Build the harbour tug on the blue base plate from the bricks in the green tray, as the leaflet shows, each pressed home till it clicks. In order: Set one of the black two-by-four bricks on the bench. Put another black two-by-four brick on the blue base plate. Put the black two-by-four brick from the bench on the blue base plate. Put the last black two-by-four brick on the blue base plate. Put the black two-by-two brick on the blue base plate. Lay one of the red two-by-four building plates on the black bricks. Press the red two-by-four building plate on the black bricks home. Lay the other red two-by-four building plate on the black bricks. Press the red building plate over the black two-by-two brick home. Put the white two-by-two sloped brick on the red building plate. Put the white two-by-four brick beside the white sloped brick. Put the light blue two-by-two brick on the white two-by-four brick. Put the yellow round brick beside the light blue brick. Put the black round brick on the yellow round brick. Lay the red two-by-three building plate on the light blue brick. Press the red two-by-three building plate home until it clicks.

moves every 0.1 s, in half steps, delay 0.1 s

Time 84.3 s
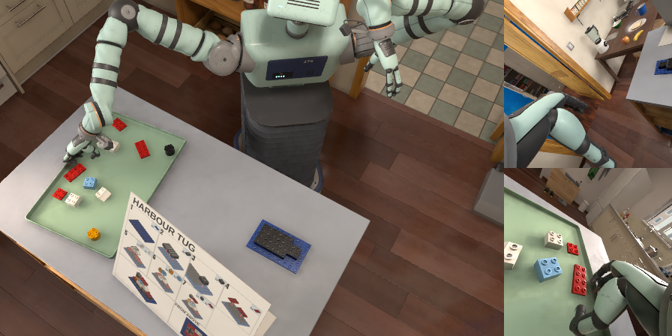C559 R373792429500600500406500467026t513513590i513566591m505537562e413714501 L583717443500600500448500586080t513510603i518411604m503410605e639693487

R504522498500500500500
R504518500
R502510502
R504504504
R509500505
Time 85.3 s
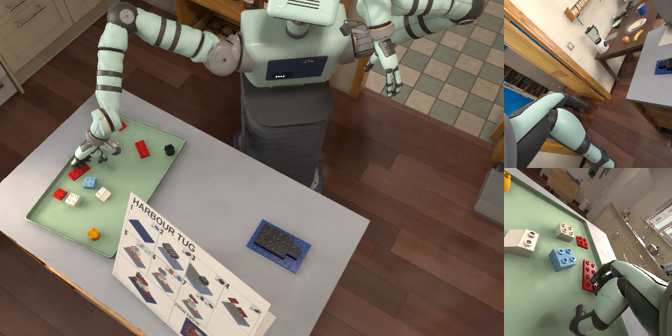C559 R377799429500600500406500467026t513513590i513566591m505537562e412715500 L583717443500600500448500586080t513510603i518411604m503410605e639693487

R538496512
R539496510
R539496506
R540496501
R540498499
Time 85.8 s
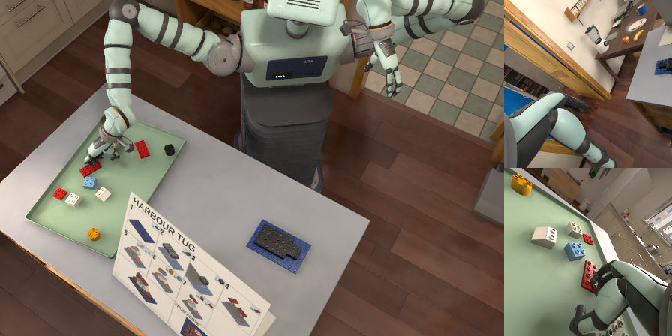C559 R387799431500600500406500467026t513513590i513566591m505537562e414712501 L583717443500600500448500586080t513510603i518411604m503410605e639693487

R538498498
R538496494
R535496492e491514493
R532498494
R530496495
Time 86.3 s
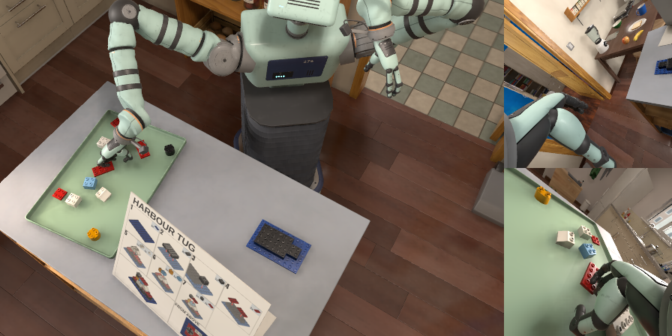C559 R397799430500600500405500467026t513513590i513566591m505537562e413713500 L583717443500600500448500586080t513510603i518411604m503410605e639693487

R528496495
R526496495
R522496495
R518496498
R516498498
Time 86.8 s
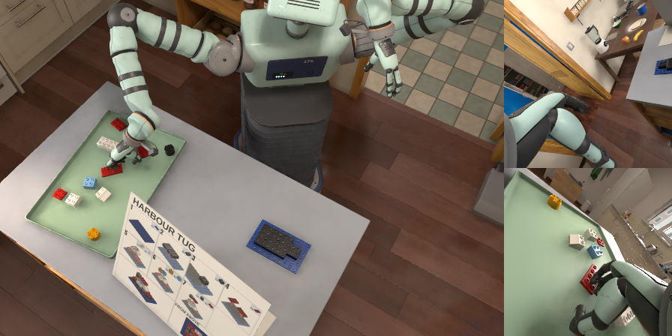C559 R404798428500600500405500467026t513513590i513566591m505537562e412715498 L583717443500600500448500586080t513510603i518411604m503410605e639693487

R514498498
R512496499
hold
hold
R500490504
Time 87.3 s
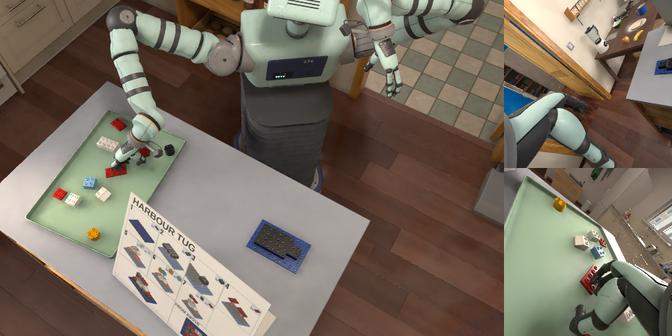C559 R407799427500600500406500467026t513513590i513566591m505537562e411716497 L583717443500600500448500586080t513510603i518411604m503410605e639693487

R498476504500498500500
R500470502500488500500
R500474500500474500500
R496480500500460500500
R490484501500448500500
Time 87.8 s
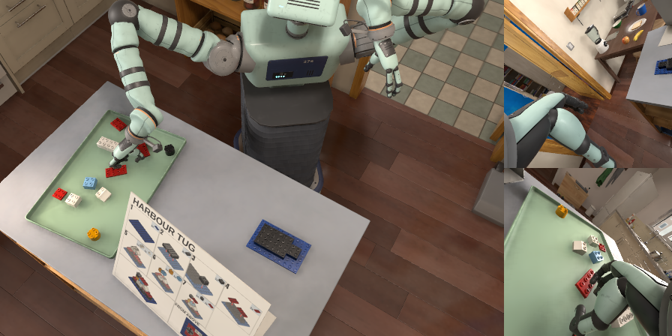C559 R407794427500600501409500458026t513513590i513566591m505537562e413713501 L583717443500600500448500586080t513510603i518411604m503410605e639693487

R486486500498440500500
R482490498498438498500e504498532
R479494496500438498500e501504524
R479496496500438498500e498506514
R479496496500438500500e491516511
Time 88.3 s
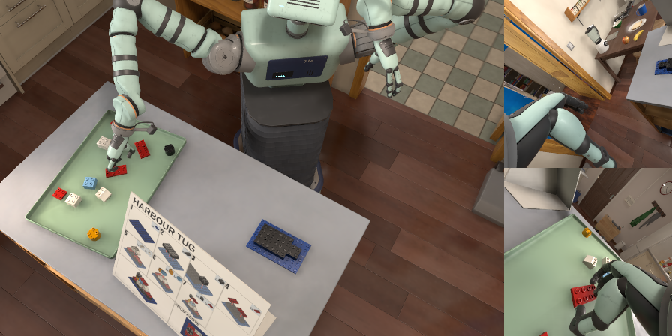C559 R402792426500600501445501417026t513513590i513566591m505537562e416710510 L583717443500600500448500586080t513510603i518411604m503410605e639693487

R477494497498440502500e480534516
R480496498498444500500
R486496498500452500500
R492496499500466500500
hold
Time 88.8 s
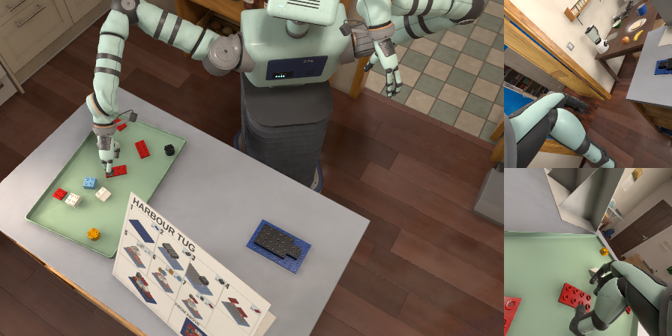C559 R397792425500600500494501400026t513513590i513566591m505537562e411719514 L583717443500600500448500586080t513510603i518411604m503410605e639693487

hold
hold
hold
R502506500498488500500
R502516498498476502500
